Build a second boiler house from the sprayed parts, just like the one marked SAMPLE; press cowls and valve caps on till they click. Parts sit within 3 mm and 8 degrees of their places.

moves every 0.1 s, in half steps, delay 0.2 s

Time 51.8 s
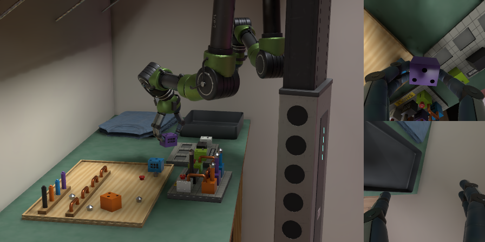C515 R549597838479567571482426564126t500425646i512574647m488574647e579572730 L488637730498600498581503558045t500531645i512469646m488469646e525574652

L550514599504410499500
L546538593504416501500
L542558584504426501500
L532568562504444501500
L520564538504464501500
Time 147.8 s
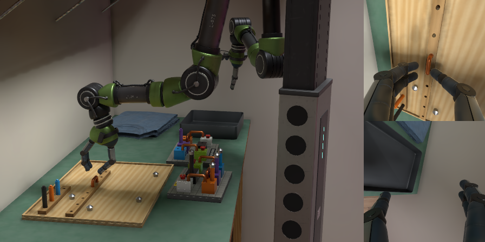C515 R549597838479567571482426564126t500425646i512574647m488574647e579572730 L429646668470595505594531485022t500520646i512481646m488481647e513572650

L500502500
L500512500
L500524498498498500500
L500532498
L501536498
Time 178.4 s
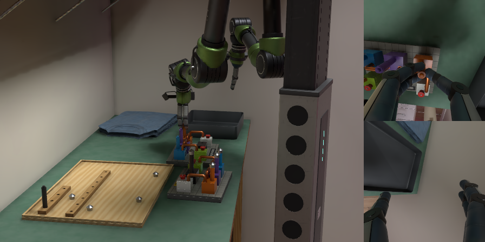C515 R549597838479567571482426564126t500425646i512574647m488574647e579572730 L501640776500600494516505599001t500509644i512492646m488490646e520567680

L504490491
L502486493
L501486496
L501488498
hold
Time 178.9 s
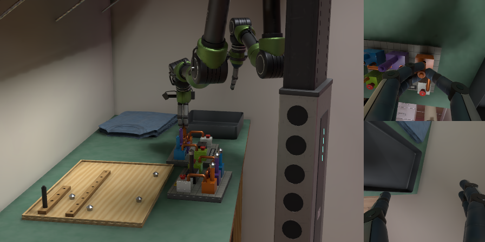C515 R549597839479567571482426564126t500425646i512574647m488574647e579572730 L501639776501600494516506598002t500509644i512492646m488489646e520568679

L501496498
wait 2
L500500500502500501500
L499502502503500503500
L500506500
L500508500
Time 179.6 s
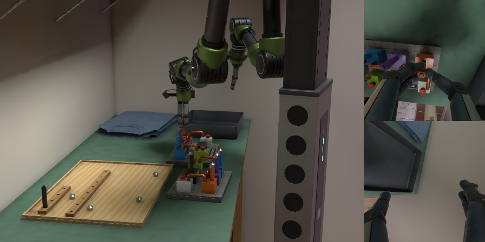C515 R549597838479567571482426564126t500425646i512574647m488574647e579572730 L501638776501600494516506599002t500509644i512492646m488489646e521568679

L501512498t500494498i500505498
L501516498
L501518498
L500516498
hold
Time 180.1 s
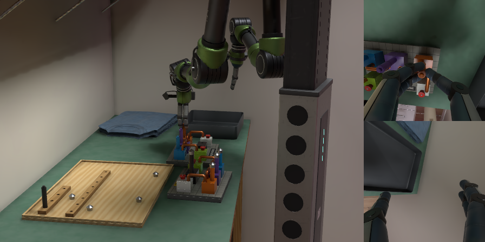C515 R549597838479567571482426564126t500425646i512574647m488574647e579572730 L501640776499600495516505599002t500509645i512492646m488489646e521568679

hold
hold
hold
Lt500497499i500502499m500504499
Lt500501500i500501500m500501500
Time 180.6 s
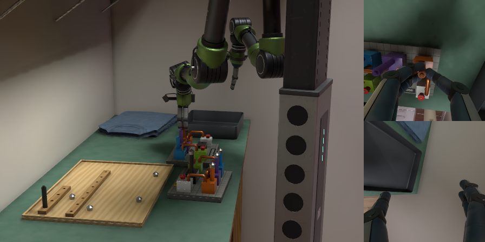C515 R549597838479567571482426564126t500425646i512574647m488574647e579572730 L501642776499600495516505599002t500509645i512492646m488489646e520567680

L501500498t500502500i500498500m500499500
Lt500503500i500497500m500497500
Lt500504500i500495500m500496500
L501500498t500506500i500490500m500493500
Lt500506500i500489500m500492500
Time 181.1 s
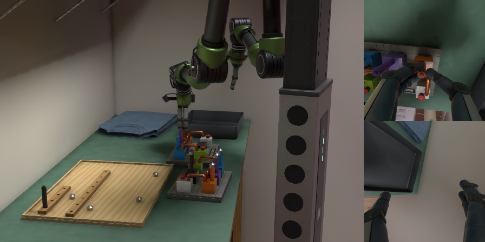C515 R549597838479567571482426564126t500425646i512574647m488574647e579572730 L501642776499600495516505599005t500511645i512491646m488488646e520567680

Li500490500m500493500
Li500492501m500495500
Li500497501m500499501
L501490498i500502500m500503500
L499474496i500503500
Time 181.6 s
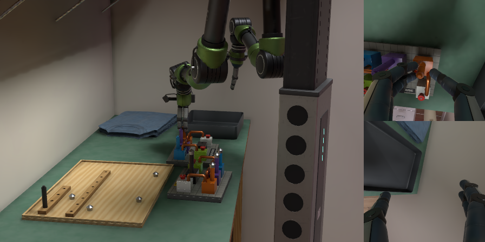C515 R549597838479567571482426564126t500425646i512574647m488574647e579572730 L501642776499600495516505599023t500518645i512479646m488478646e520567680

L492450484500498502500i500503500
L479428464502496501500
L458420430502492500500
L434426395500490500500
L414444365500488500500t500503500i500498500m500499500
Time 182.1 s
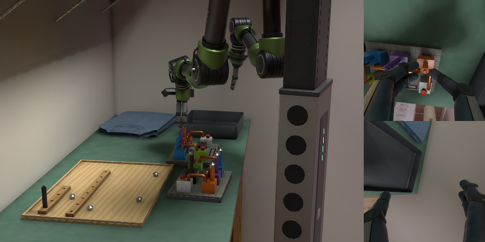C515 R549597839479567571482426564126t500425646i512574647m488574647e579572730 L499635774499600496515505599020t500518645i512482647m488481646e521569677

L402464347500486500500
L395480339500484500500
L394490335500484500500m500499500
L394494333500484500500
L393494331500484500500
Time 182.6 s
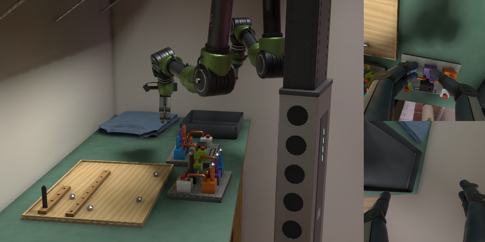C515 R549597838479567571482426564126t500425646i512574647m488574647e579572730 L482626748500600497506503600024t500521645i512480647m488481646e523573659

L393494331500484500500
L392494333500484500500
L392496333500484500500
L392496333500484502500
L393494331499484502500
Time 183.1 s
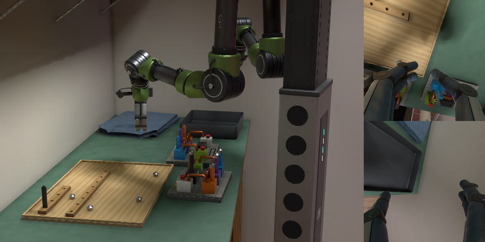C515 R549597838479567571482426564126t500425646i512574647m488574647e579572730 L461624716500600498496502600025t500521645i512480647m488480646e529574647

L391494331499484502500
L391494331499482502500
L392494333500482500500
L391494331500484500500
L391494331500484500500
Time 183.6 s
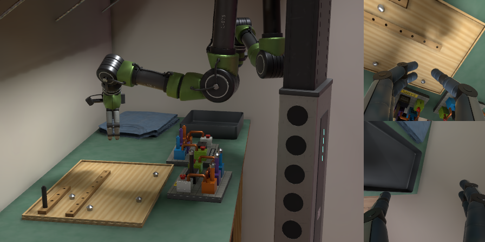C515 R549597838479567571482426564126t500425646i512574647m488574647e579572730 L440623685500600499485501599025t500521645i512480647m488480646e527574647

L391494331500484500500
L391494331500484502500
L391498331499484502500
L394508333499484502500
L401526344498484500500
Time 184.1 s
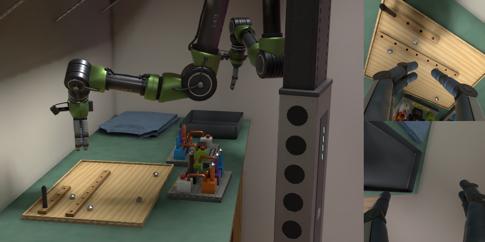C515 R549597838479567571482426564126t500425646i512574647m488574647e579572730 L419622653500600500474500597025t500521645i512480647m488480646e511572645

L411552361500486500500
L432566393500490500500
L457572428
L478558460499496502500
hold
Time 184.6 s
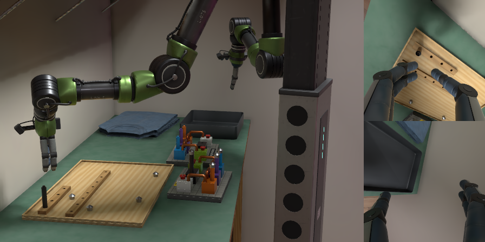C515 R549597838479567571482426564126t500425646i512574647m488574647e579572730 L401630626501600501466500594025t500521645i512480647m488480646e490565635

hold
L502504500
hold
hold
hold
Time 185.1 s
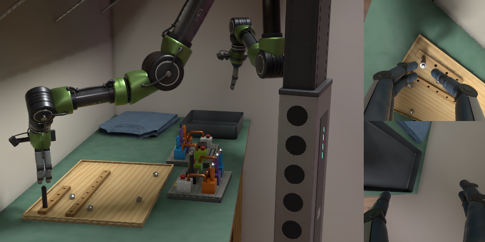C515 R549597838479567571482426564126t500425646i512574647m488574647e579572730 L399636623500600500464500593025t500521645i512480647m488480646e486562632

hold
hold
L503498503
hold
hold
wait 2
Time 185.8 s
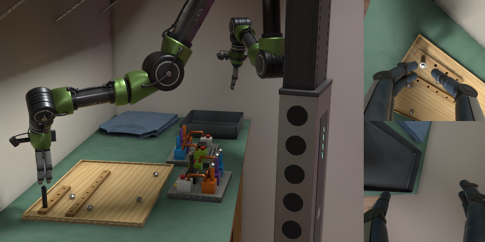C515 R549597838479567571482426564126t500425646i512574647m488574647e579572730 L399637623500600500464500593025t500521645i512480647m488480646e486562632

L502516500
L502534500
L501550498
L501554498
L502548500
L502536500
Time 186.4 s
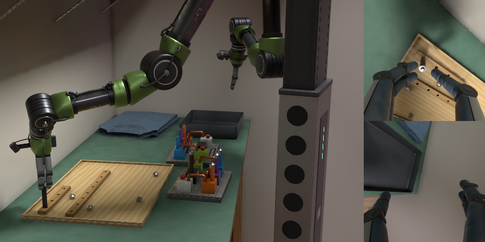C515 R549597838479567571482426564126t500425646i512574647m488574647e579572730 L399642623500600500464500593025t500521645i512480647m488480646e485561632

L502522501
hold
hold
hold
hold
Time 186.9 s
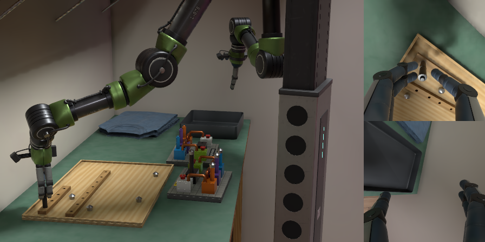C515 R549597838479567571482426564126t500425646i512574647m488574647e579572730 L399648623500600500464500593025t500521645i512480647m488480646e482559631

Lt500497500i500504500m500504500
Lt500496500i500505500m500505500
Li500505500
Lt500496501i500505500m500505500
Lt500496501i500505500m500505500
Lt500496500i500505500m500505500
Lt500494500i500505500m500505500
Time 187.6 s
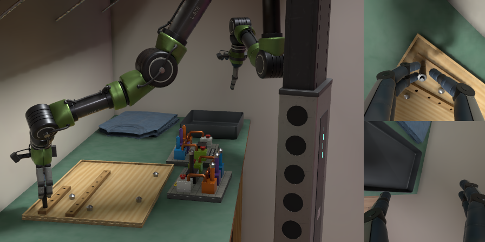C515 R549597838479567571482426564126t500425646i512574647m488574647e579572730 L399648623500600500464500593016t500517645i512485647m488485647e482559631

Lt500494500i500505500m500505500
Lt500495500i500505500m500505500
Lt500498499i500502499m500502499
Lt500495497i500504498m500504498
Lt500492496i500506497m500506497
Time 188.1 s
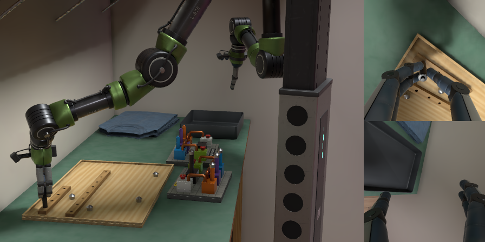C515 R549597838479567571482426564126t500425646i512574647m488574647e579572730 L399648623500600500464500593005t500512646i512490647m488490647e482559631

L502496500t500491496i500507497m500507497
L502480500i500507497m500508497
L504458501
L511428512500502500500m500507497
L525404527
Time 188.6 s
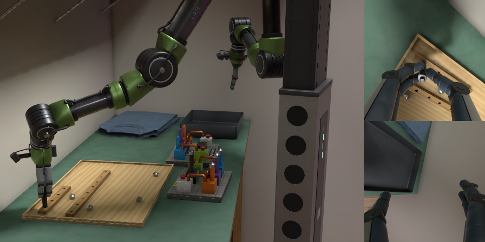C515 R549597838479567571482426564126t500425646i512574647m488574647e579572730 L399648623500600500464500593003t500511645i512491647m488491647e482560631

L554398559500506498500
L583404590498510499500
L610430619498514499500
L626454637498516499500
L634474646500516498500
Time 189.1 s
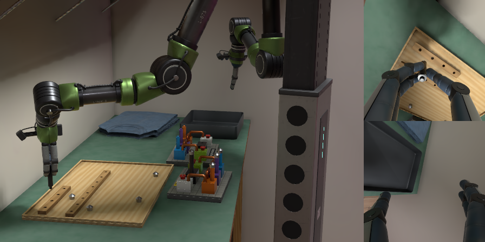C515 R549597838479567572482426564126t500425646i512574647m488574647e579572730 L404632629500600500467500594002t500511645i512491647m488492646e493566636

L634484648500516498500
L636490647500516498500
L636492647500518498500
L636492647500518500500
L634490646500518500500
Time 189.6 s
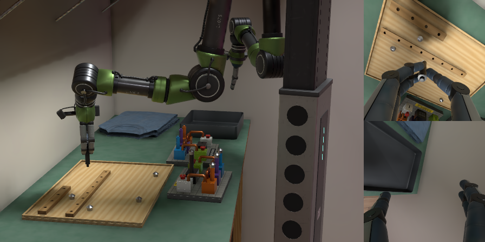C515 R549597838479567571482426564126t500425646i512574647m488574647e579572730 L428625657500600498476502597002t500511645i512491647m488492646e519573646

L636490645502516500500
L636490647501516498500
L636490647501516498500
L636490647501516498500
L634492646500516500500
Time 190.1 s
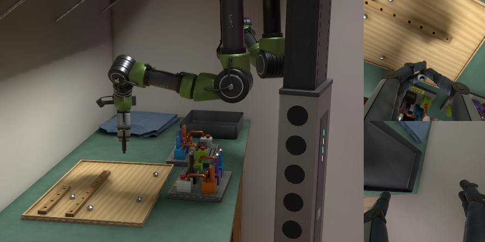C515 R549597838479567571482426564126t500425646i512574647m488574647e579572730 L454624685500600496488503599002t500511645i512491647m488492646e538574644

L634492646500518500500
L634492648502518500500
L635492650502518500500
L637492649501516498500
L637494649501516498500
